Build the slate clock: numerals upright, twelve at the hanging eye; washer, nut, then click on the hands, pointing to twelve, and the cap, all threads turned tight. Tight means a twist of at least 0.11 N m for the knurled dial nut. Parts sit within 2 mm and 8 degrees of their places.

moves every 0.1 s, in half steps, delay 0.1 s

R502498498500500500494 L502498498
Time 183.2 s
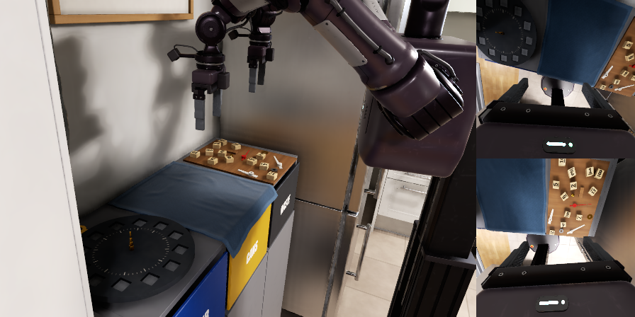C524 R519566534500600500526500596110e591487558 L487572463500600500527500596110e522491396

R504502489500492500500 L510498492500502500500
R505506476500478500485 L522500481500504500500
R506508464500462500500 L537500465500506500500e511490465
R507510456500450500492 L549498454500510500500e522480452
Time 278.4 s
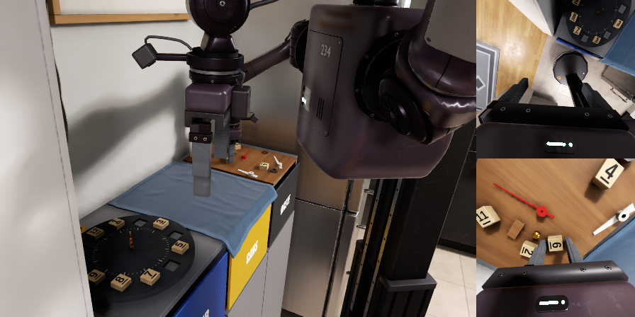C524 R499637553500600500530500405028e559525542 L496559364500600500515500599110e538479302

hold
hold
R504494499
R504482499e510504498
R501466496e520504496
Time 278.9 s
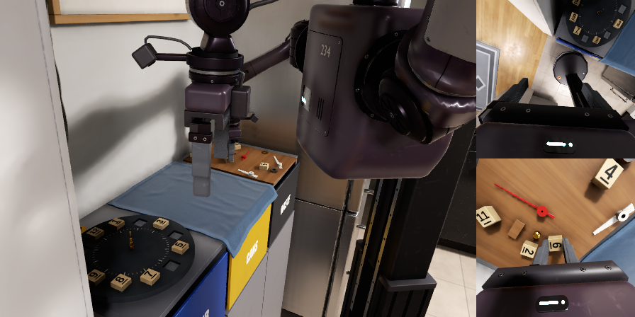C524 R500635553500600500531500405027e561525541 L496559364500600500515500599110e538479302

R497450488500504500500
R491440477500510500500
R477446452500522500500
R461460427500534500500
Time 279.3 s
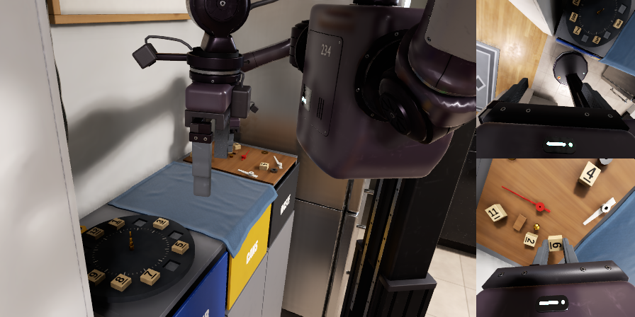C524 R497624547500600500521500402027e564525541 L496559364500600500515500599110e538479302

R449474409500542500500
R445486398500546500500
R444492396500548500500
R446494395500548500500
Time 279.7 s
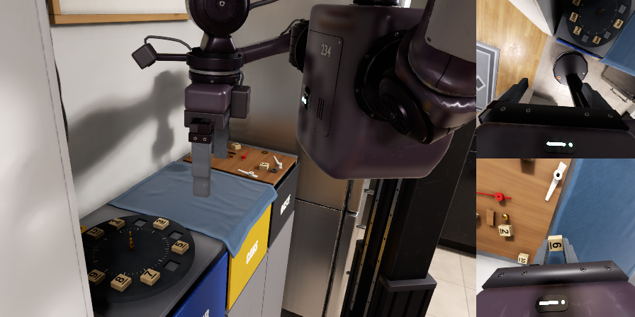C524 R484620526500600501488501401027e551526543 L495559364500600500515500599110e538479302

R446494395498550500500
R446494395498550500500
R448494395500550500500
R451494392500548500500
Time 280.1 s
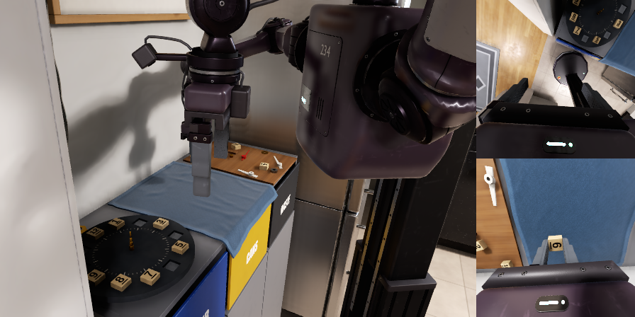C524 R472619503500600500452500413027e529526541 L496559364500600500515500599110e538479302

R457494389500548500500
R467492387500550500500e398494457 Le498500500
R481492385500550502500e407496451
R491492383500550502500e409500442
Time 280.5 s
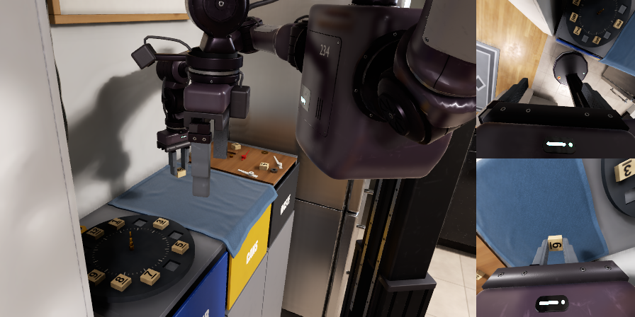C524 R463618478500600501423500436027e507525532 L495559364500600500515500599110e538479302

R505494382498550500500e416504437
R513494382498548500500e419490430
R519494383500548500500e421480419 Le496500501
R519494383500550500500e424476408 Le496504501
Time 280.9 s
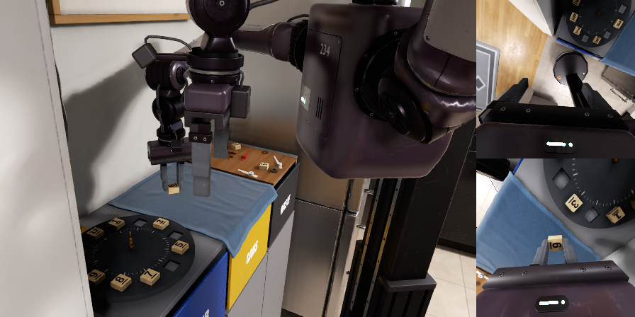C524 R465617452500600500405500469027e489523516 L496559364500600500515500599110e538478302

R521496383500550500500e433486402
R521494383498550500500e444482394
R522494385498550500500e453490392 Le501494504
R522496387500548500500e462494392
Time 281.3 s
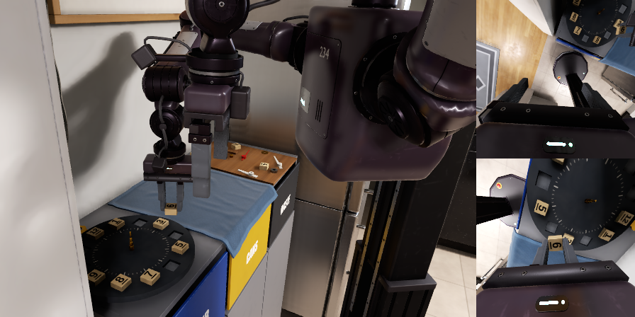C524 R469617425500600500400500507027e476520493 L496559363500600500515500599110e539479302

R521504393500546500500e472496392
R518512404500542500500e482508402
R513526428498532500500
R510540455498522500500
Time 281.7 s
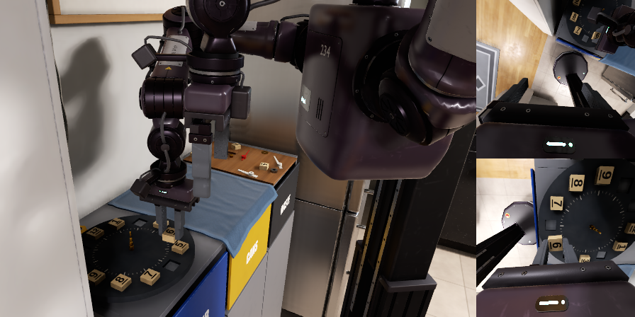C524 R473620404500600501407500537027e471522471 L496559363500600500515500599110e538478302

R506540482498512500500
R504532499498506500500
R501518504
hold
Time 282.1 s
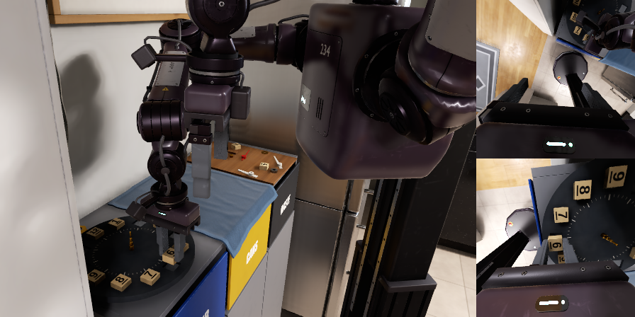C524 R473627401500600500410500543027e471527468 L496559363500600500515500599110e538478302

hold
hold
hold
hold
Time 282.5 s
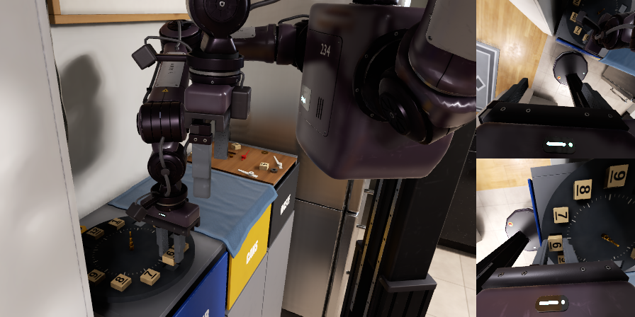C524 R473627401500600500409500542027e471527468 L496559363500600500515500599110e538478302

R501500506
hold
hold
hold
R502506502
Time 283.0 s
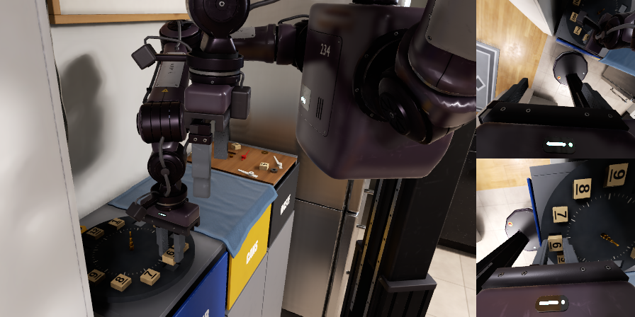C524 R473627402500600500409500542027e471527469 L496559363500600500515500599110e538478302

R502514502
R502518502
R500518502
R501514504
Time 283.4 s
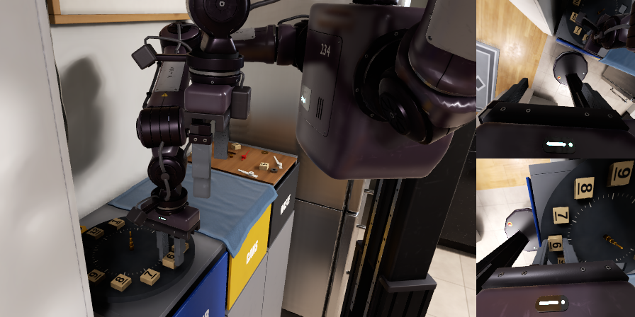C524 R473630402500600500409500542027e471529468 L496559363500600500515500599110e538478302

R503508503
R502504502
hold
hold
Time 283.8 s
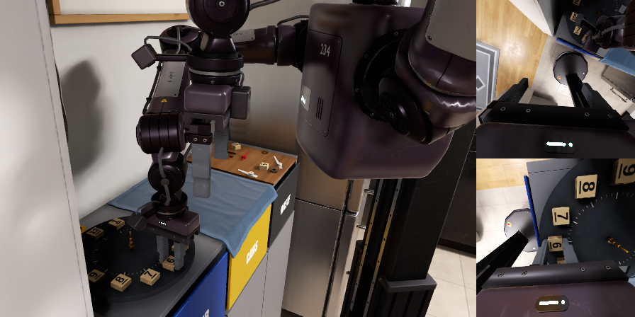C524 R473632402500600500409500542027e471530468 L496559363500600500515500599110e538478302

R502500502500500500510
hold
hold
hold
hold
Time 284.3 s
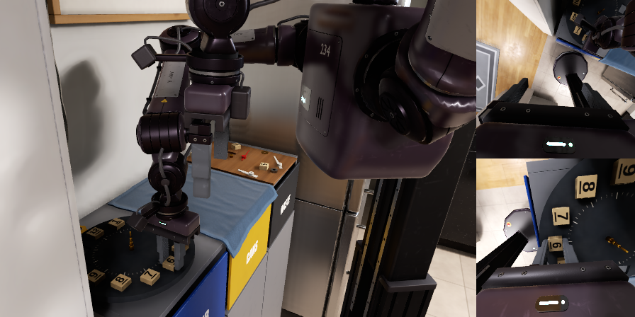C524 R473632402500600500409500542037e471530468 L496559363500600500515500599110e538478302

hold
R502496502
R502484502
R501468504
R501452512500504500500e497470513
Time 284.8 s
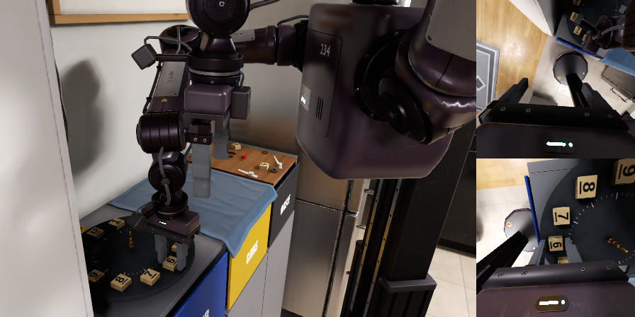C524 R473630402500600500409500542037e471528468 L496559363500600500515500599110e538478302

R499442525500508500500
R500450553500514500500
R496464583500520500500
R492480604500524500500
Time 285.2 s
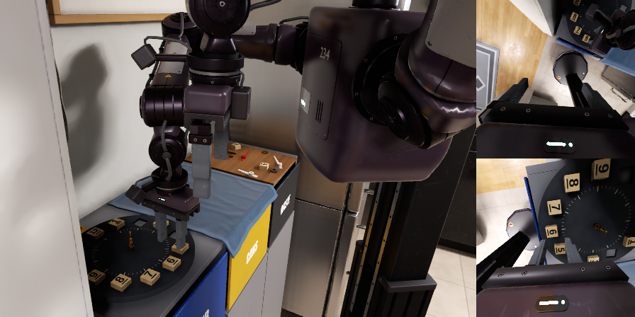C524 R473619410500600500413500550037e472522481 L496559363500600500515500599110e539479302

R493492614500526500500e529492604
R493500618500526500500e539492604
R493504616500526500500e550498604
R493504614500528500500e559500600
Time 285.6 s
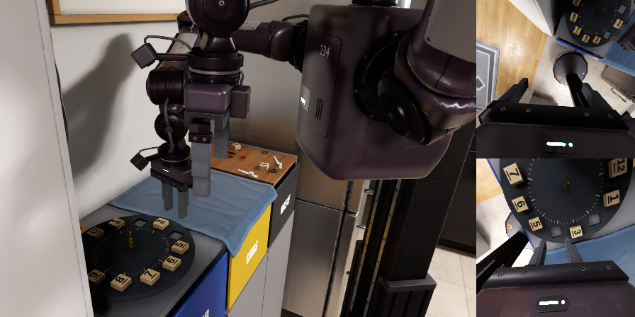C524 R470618435500600500425500566037e481521506 L496559364500600500515500599110e539478302

R495502614502528500500e563500589
R495502614502526500500e570502583
R493504616500526500500e579504579
R493504616500528500500
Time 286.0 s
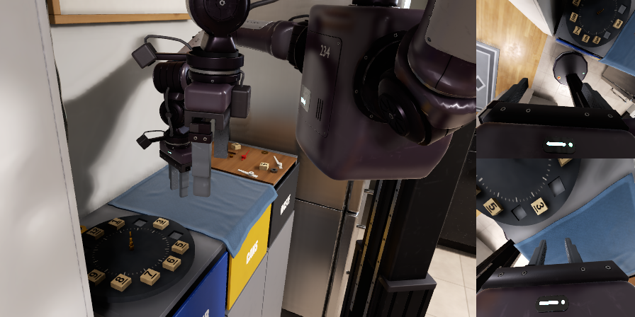C524 R469619461500600500441500580037e498521526 L496559364500600500515500599110e538478302

R495502614502528500503
R501502615502528500500
R511502612500528500500
R528502608500526500500
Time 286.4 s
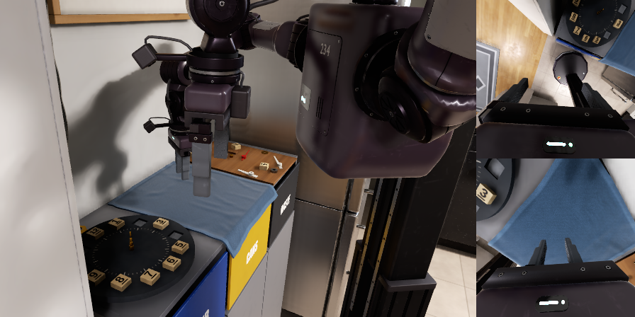C524 R468619487500600500460500591037e518524537 L496559364500600500515500599110e538478302

R547502602502526500500
R565502590502528502500
R580502576500528502500e618520513
R592502566500526500500e620510504
